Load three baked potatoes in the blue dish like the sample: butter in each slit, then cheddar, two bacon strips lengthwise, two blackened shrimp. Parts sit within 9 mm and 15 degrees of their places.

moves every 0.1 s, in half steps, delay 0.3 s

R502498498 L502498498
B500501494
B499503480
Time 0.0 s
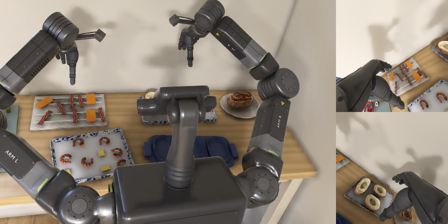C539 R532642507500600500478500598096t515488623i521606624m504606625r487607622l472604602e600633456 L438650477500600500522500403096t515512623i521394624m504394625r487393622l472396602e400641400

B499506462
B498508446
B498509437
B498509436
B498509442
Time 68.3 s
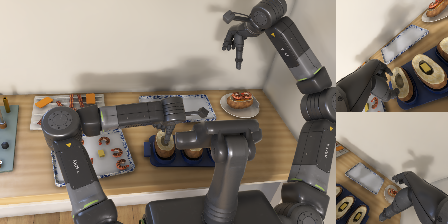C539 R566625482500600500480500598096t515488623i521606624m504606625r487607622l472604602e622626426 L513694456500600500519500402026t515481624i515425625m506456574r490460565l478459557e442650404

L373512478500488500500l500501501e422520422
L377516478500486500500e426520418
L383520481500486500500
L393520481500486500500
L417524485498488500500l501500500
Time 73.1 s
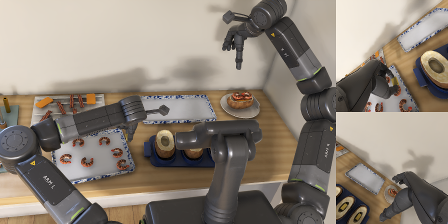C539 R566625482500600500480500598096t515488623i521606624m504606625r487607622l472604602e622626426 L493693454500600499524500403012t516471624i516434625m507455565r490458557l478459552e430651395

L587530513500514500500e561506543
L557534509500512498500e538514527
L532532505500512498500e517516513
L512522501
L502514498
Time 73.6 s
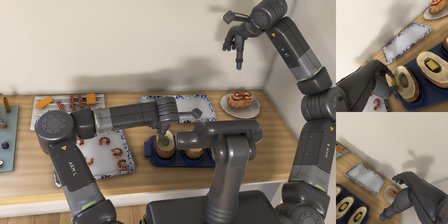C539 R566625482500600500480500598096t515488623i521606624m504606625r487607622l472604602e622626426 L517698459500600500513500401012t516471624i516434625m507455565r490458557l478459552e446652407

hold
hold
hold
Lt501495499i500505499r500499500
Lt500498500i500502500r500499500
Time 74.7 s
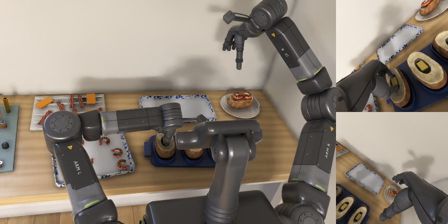C539 R566625482500600500480500598096t515488623i521606624m504606625r487607622l472604602e622626426 L520702460501600500509500400013t515472624i515433625m507455565r490459558l478459552e447654408

hold
Lt501506501i501494501
L498498498t501507501i500493501
L498488498
L498472498i499493501
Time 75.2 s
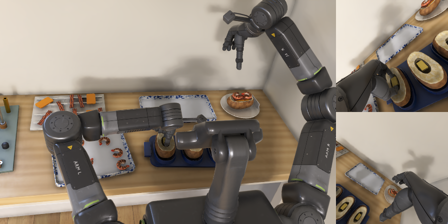C539 R566625482500600500480500598096t515488623i521606624m504606625r487607622l472604602e622626426 L520702460501600500509500400015t515473623i516431625m507455565r490459558l478459552e447654408

L498450500t501506501i500494501
L492430501t500500501i500501500m500501503r500500502l500500502
L479416508t499498500i499504500m500501505r500500504l501502503
L463410517m500500506r500501503l501503503
L446422526m500500506r500500502l501502503e478466476
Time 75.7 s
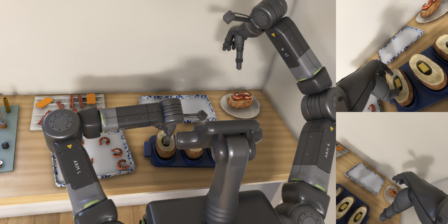C539 R566625482500600500480500598096t515488623i521606624m504606625r487607622l472604602e622626426 L520694460501600500509500400025t516480625i516425626m507455565r490459558l478459553e447651407

L437438531m500501504r500500502l500500502e472480476
L439466529m499500502r500500502l500500502e474492480
L454484524m499500501r500500502l500500502
L473498514m500500501r500500502
L488502505r500500502l500500501
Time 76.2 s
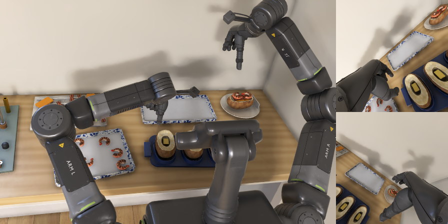C539 R566625482500600500480500598096t515488623i521606624m504606625r487607622l472604602e622626426 L508678466501600500509500400021t515478624i515428626m506457573r490459563l479461557e442645402

Lr500500502l500499501
hold
hold
hold
hold
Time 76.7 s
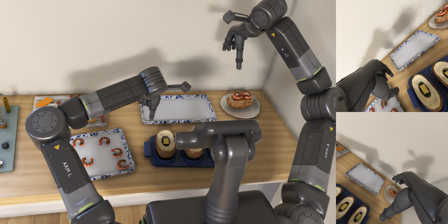C539 R566625482500600500480500598096t515488623i521606624m504606625r487607622l472604602e622626426 L505679468501600500509500400020t515478624i515428626m506457574r490459566l478461559e440645401

L498498498
L498500496
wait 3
B501500500
B507502500
B520504499
B534507498
B545509498
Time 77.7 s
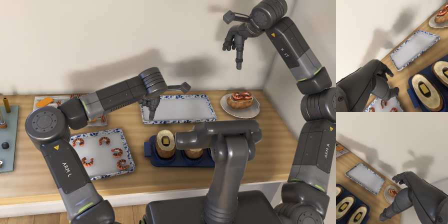C539 R566625482500600500480500598096t515488623i521606624m504606625r487607622l472604602e622626426 L505679468501600500509500400020t515478624i515428626m506457574r490459566l478461559e440645402

L495504510 B551510498
B551510498
B546509498
B538508498
B525505498
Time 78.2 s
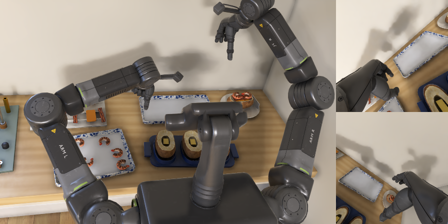C539 R559626502500600499481501598096t515488623i521606624m504606625r487607622l472604602e614627447 L497679488501600500508499400021t515478624i515428626m506457574r490459566l478461559e432646423

B511503499
hold
hold
hold
hold
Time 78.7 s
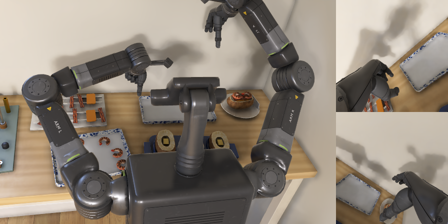C539 R554626515500600499481501598096t515488623i521606624m504606625r487607622l472604602e610626457 L492679501501600499507499400021t515478624i515428626m506457574r490459566l478461559e427645435

hold
hold
hold
hold
hold
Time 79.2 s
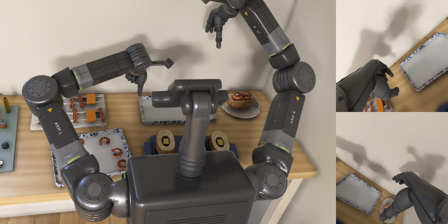C539 R554626514500600499481501598096t515488623i521606624m504606625r487607622l472604602e609627457 L492679501501600500508500400021t515478624i515428626m506457574r490459566l478461559e428646435

hold
hold
Lt500501500i500499500
Lt500508501i500490501
Lt500520502i500479501
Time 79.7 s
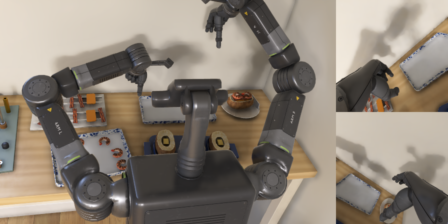C539 R554625514500600500481500598096t515488623i521606624m504606625r487607622l472604602e610626457 L493679500501600500508500400021t515478624i515428626m506457574r490459566l478461559e427645435

Lt500528500i500475499
Lt500525497i500478496
hold
hold
Li501498500
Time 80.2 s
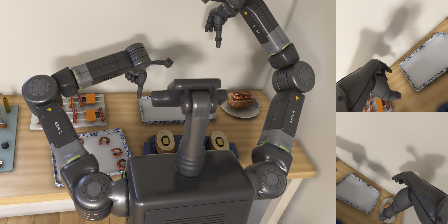C539 R554625514500600500481500598096t515488623i521606624m504606625r487607622l472604602e610626457 L493679500501600500508500400058t515502626i515404626m506457574r490459566l478461559e427645435

hold
hold
L484482499500494500500t500494502i500502501
L466466501500488500500t500488502i499507502
L440454503500480500500t500485500i499511501
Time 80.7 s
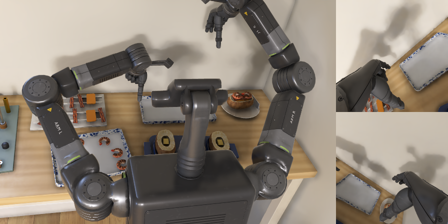C539 R554625514500600500481500598096t515488623i521606624m504606625r487607622l472604602e610626457 L493679501501600500508500400072t515512623i515394624m506457574r490459566l478461559e427645435

L417454505500478500500t500489498i500512501
L397456508500476500500t500492493i500511495
L387458509502476500500t500491487i500511488e466490467
L381464511500474500500t501490485i501512483e465494465
L379470510500474500500t500495491i500505491e468494467
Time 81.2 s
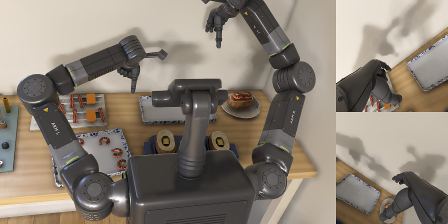C539 R554625514500600500481500598096t515488623i521606624m504606625r487607622l472604602e610626457 L481671502501600500520500402048t515495623i515408625m506457574r490459566l478461559e423643430

L379478510500474502500t500497495i500503494e470500470
L379484510500474502500t500498499i500500501m500500499e474500472
L379492510500476502500t500499499i500501498m499500500
L377498510500476500500t500499500i500501500
L379508510502476500500t500497499i500504498m500500497r500500497l501500498
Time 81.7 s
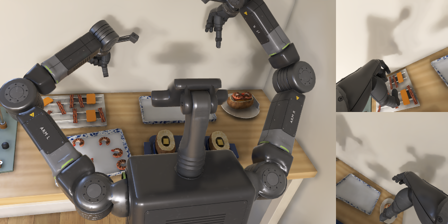C539 R554625514500600500481500598096t515488623i521606624m504606625r487607622l472604602e610626457 L453664504501600500539500408030t516484608i516422609m506457574r490459566l478461559e415642422

L379518510502474500500t500501500i500499500m501500500r500501500l501500500
L383532511502474502500t501497499i501503498m501500499r500500499l500500499e483518487
L389544509500474502500t500501500i500499500m500500502r500500502l500500501e485520489
L399560508500474502500i500499500r500500501e487526493
L409576507500476500500t500502500e486536497
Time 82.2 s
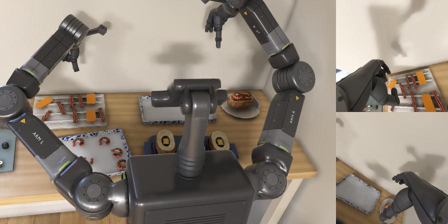C539 R554625514500600500481500598096t515488623i521606624m504606625r487607622l472604602e610626457 L424666507501600500557500418028t516483607i516423608m506457573r490460565l479461559e410646417

L425590506500476502500e488538497
L440598503502476502500e490538501
L460604503502474502500
L476600502502476500500
L488584499500478500500
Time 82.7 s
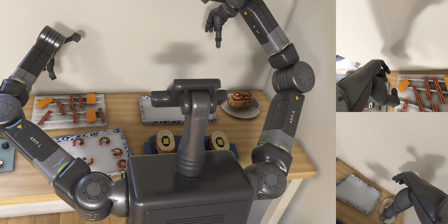C539 R554625514500600500481500598096t515488623i521606624m504606625r487607622l472604602e610626457 L402683510500600500572499431029t516484607i516423608m506457574r490460566l479461559e407653416

L496560500500480500500
L500534498
L502514498500494500500
L502502498
L502498498
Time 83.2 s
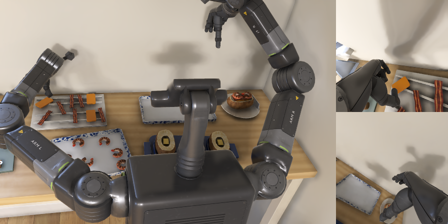C539 R554625514500600500481500598096t515488623i521606624m504606625r487607622l472604602e610626457 L397704510500600500584500445029t516484607i516423608m506457574r490460566l479461559e407660417

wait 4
L502496498
hold
hold
L506518496500502502500
L508540495502504502500
L509550493
L504538494
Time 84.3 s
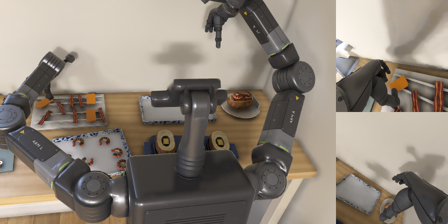C539 R554625514500600500481500598096t515488623i521606624m504606625r487607622l472604602e610626457 L397705510500600500584500446029t516484607i516423608m506457574r490460566l479461559e407661418

L502520496
hold
hold
Lt500498500i500503500
Lt500495500i500505500
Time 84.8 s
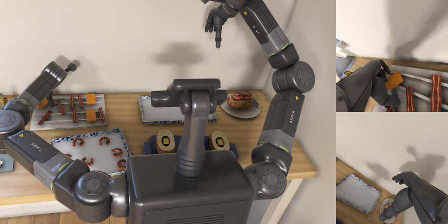C539 R554625514500600500481500598096t515488623i521606624m504606625r487607622l472604602e610626457 L398714509499600501583501445029t516484607i516423608m506457574r490460566l479461559e405665416

Li501505500
Lt501496500i501505500
Li501505500
Li500505500
Lt500502500i500501500
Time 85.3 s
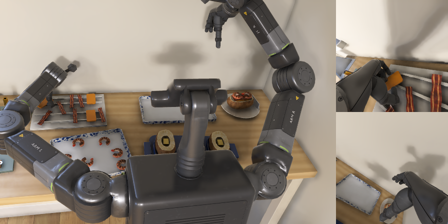C539 R554625514500600500481500598096t515488623i521606624m504606625r487607622l472604602e610626457 L398714509499600501583501445021t516479607i517429608m506457574r490460566l479461559e405665416

Lt499500499i500502499m500500499r500500499l500500499
L502496498t500498498i501503498m500500497r500500497l500500497
L500490498t500498499l501500497
L500480498t500496499i500504499m500500497r500500497e504484506
L500470500m500500497r500500497l501499498e504482504
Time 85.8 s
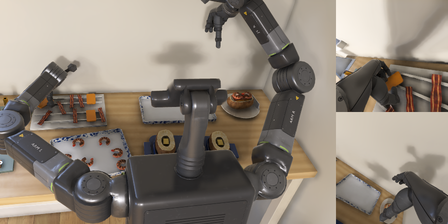C539 R554625514500600500481500598096t515488623i521606624m504606625r487607622l472604602e610626457 L398714509499600501583501445020t516479606i517432607m506457573r490460565l478461558e405665416

L502462498m500500497l500500498
L502456498i501505498m500500497r500500497l500500498
L502454498
L502466498t500498499m500500497r500499498l500499498
L502484498
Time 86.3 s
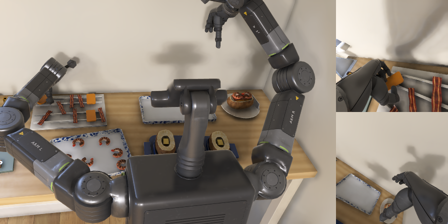C539 R554625514500600500481500598096t515488623i521606624m504606625r487607622l472604602e610627457 L398709510499600501583501445019t517477607i517431608m506457568r490460561l479460555e406662416

hold
Lm500499499r500499499l500499499
L502496498
L510490495500506500500
L527482490500516500500
L551476484500528500500
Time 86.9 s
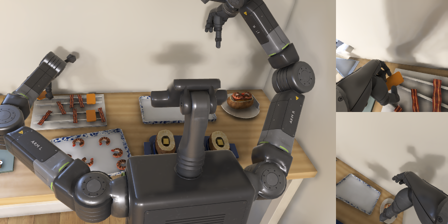C539 R554625514500600500481500598096t515488623i521606624m504606625r487607622l472604602e610627457 L398704510500600501583501445019t517477607i517431608m506456565r490459558l478459552e406660417

L576476480500536500500
L596478476500542500500
L607480470500544500500e491490483
R502498498 L613482469498544500500e493490485
L613484467498544500500e497490492
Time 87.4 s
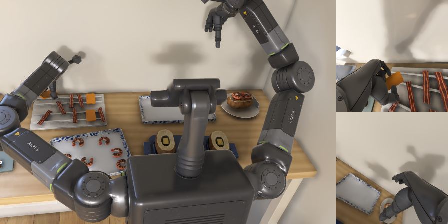C539 R554625514500600500481500598096t515488623i521606624m504606625r487607622l472604602e610626457 L408700507500600501572501431019t517477607i517431608m506456564r490459558l478459552e403659412

L617488469498544500500e500496500
L615488469500544498500e502496502
L615490469500544498500e507496511
L615490467500544498500e511492515
L615492469500542500500
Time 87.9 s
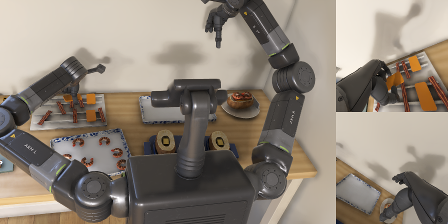C539 R554625514500600500481500598096t515488623i521606624m504606625r487607622l472604602e609627457 L434697500499600500543501410019t517477607i517431608m506456564r490459558l478459552e403657411

L615492469500542500500
L613492469500544500500
L613494467498544498500
L615494469498544498500
L615494469500542500500e533490541
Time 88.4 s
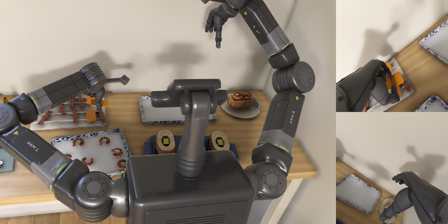C539 R554625514500600500481500598096t515488623i521606624m504606625r487607622l472604602e609626457 L461695493499600501509501400019t517477607i517431608m506456564r490459558l478459552e406656415

L613494469500542500500e537492543
L613496467500544500500e537490541
L615498467500544498500
L613498469500544498500
L613498469500542500500
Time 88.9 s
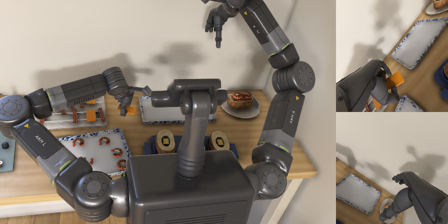C539 R554625514500600500481500598096t515488623i521606624m504606625r487607622l472604602e610626457 L488695486499600500474500403019t517477607i517431608m506456564r490459558l478459552e413655425

L613498469500544500500
L613500469500544500500e566498549
L615500467500544498500e570500548
L613502467500542498500e573498544
L613502467500542498500
